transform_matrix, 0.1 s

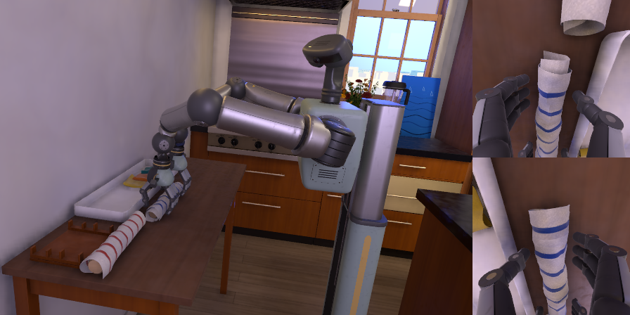R 605 -96 39, 5 1 -100, -100 2 -5, 69, tips 0 -44 145, 23 43 146, 0 43 146, -23 43 147. L 606 77 37, 6 -2 -100, 100 -2 6, 70, tips 0 45 145, 23 -44 147, 0 -43 147, -23 -43 147. Base. Camera 236 1160 545, 9 -96 -27, -99 -12 8
right matrix: -0.021 -0.999 0.047 0.605 -1.000 0.021 0.005 -0.096 -0.006 -0.047 -0.999 0.039; gripper: 0.069; thumb: 0.000 -0.044 0.145; index: 0.023 0.043 0.146; middle: 0.000 0.043 0.146; ring: -0.023 0.043 0.147
left matrix: 0.022 0.998 0.058 0.606 1.000 -0.021 -0.021 0.077 -0.020 0.059 -0.998 0.037; gripper: 0.070; thumb: 0.000 0.045 0.145; index: 0.023 -0.044 0.147; middle: 0.000 -0.043 0.147; ring: -0.023 -0.043 0.147
base: 0.000 0.000 0.000

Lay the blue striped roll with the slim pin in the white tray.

right matrix: -0.020 -0.999 0.048 0.605 -1.000 0.021 0.005 -0.097 -0.006 -0.048 -0.999 0.029; gripper: 0.070; thumb: 0.000 -0.045 0.145; index: 0.023 0.042 0.146; ring: -0.023 0.042 0.147
left matrix: 0.022 0.998 0.062 0.606 1.000 -0.022 -0.013 0.076 -0.012 0.062 -0.998 0.028; index: 0.023 -0.043 0.147
